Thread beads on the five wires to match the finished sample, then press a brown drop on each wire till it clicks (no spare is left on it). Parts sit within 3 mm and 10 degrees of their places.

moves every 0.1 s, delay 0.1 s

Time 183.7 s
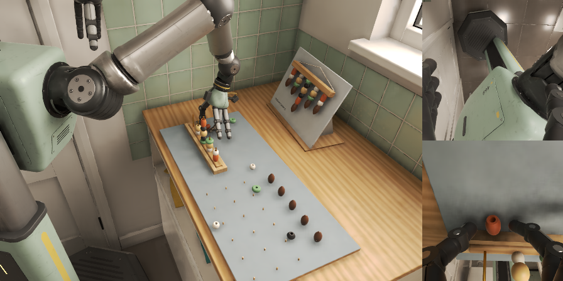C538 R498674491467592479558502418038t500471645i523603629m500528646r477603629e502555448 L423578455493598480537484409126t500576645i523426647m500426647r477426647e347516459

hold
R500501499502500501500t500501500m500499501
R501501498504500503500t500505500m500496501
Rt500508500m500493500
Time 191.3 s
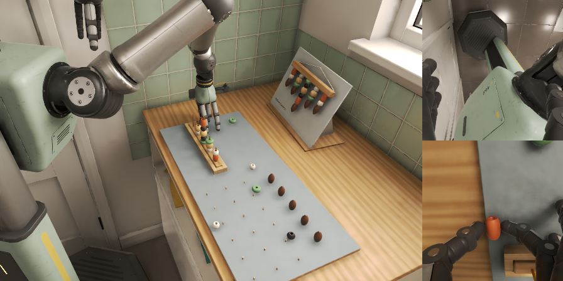C538 R495674505497600504540505409018t500482645i523580644m500517646r477578644e501551444 L424578455493598480537484409126t500576645i523426647m500426647r477426647e347516459

Ri500517489m500512501r500519489
R499499499500500500500i500517489m500512501
R500499499498500502500i500513491m500511501r500514490
R500498499495500506500i500508494m500509501r500508494
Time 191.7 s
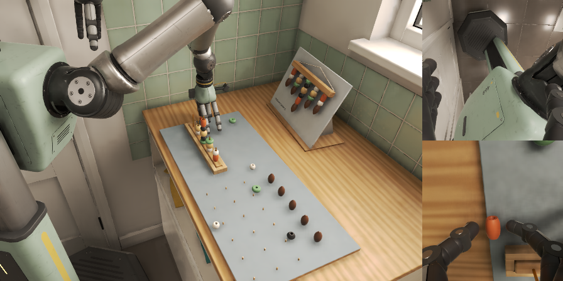C538 R495674505497600504540505409034t500474645i523596634m500526646r477596635e501551444 L423578455493598480537484409126t500576645i523426647m500426647r477426647e347516459

R500498500491500510500
R501499501489500512500m500501501r500502498
R501499501489500513500i500502499m500495500
R500499500488500514500m500494500r500501499
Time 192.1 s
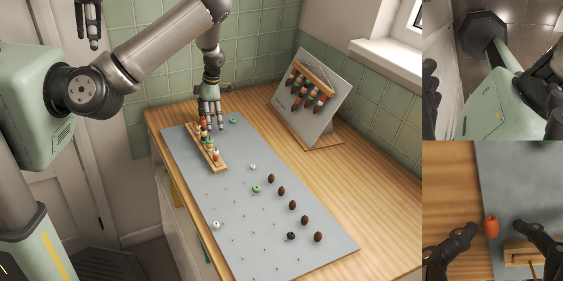C538 R496674505484598493540500408041t500473645i523601630m500532647r477602630e500553449 L424578455493598480537484409126t500576645i523426647m500426647r477426647e347516459

R500499500488499514500m500495500
R500500501489499513500m500497500
R500501500491500511500i500501499
R500501500493500508500
